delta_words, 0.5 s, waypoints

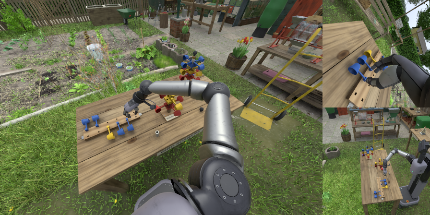R -166 500 367, -10 99 14, -89 -3 -45, 23, tips 13 22 105, 20 57 106, 5 57 105, -8 34 55. Base. Head -33 50. Camera 646, 0 77 64, 100 0 0

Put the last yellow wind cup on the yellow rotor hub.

R left 156 down 49 near 47 tipaway 4 ccw 1 close 1t500500500i501500500m500500500r500500500 B500500500 E501500
